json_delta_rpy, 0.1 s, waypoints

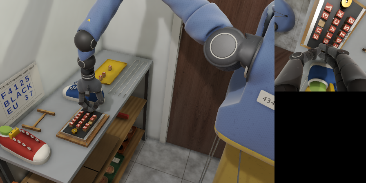R 264 -750 886, 0 -1 -100, 60 -80 1, 0, tips 0 -8 176, 15 4 176, -15 4 177. Base. Camera 856 -39 1670, -64 -47 -60, -61 80 2

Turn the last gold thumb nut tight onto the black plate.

{"arm": {"position": {"x": -1.0, "y": 0.5, "z": 1.4}, "rotation": {"roll": 0.1, "pitch": 0.1, "yaw": -0.3}, "thumb": {"thumb_x": 0.0, "thumb_y": 1.7, "thumb_z": -0.7}, "index": {"index_x": 0.0, "index_y": 2.1, "index_z": 1.1}, "middle": {"middle_x": 0.0, "middle_y": -0.3, "middle_z": 0.1}}, "base": {"forward": 0.1, "left": 0.1, "turn_left": 0.0}}
